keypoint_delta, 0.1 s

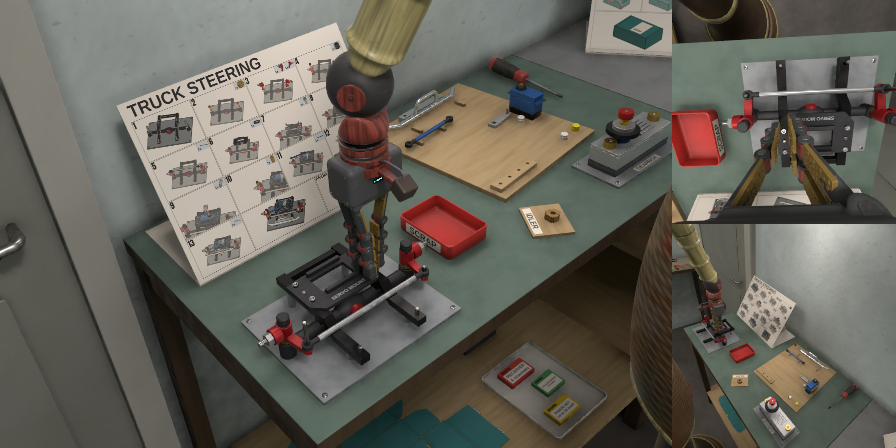R 3 663 777, 1 100 0, -78 0 -62, 13. Base. Camera 1621, -4 61 79, 100 7 0

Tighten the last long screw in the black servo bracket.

R502501502490500510512500492 B500500500
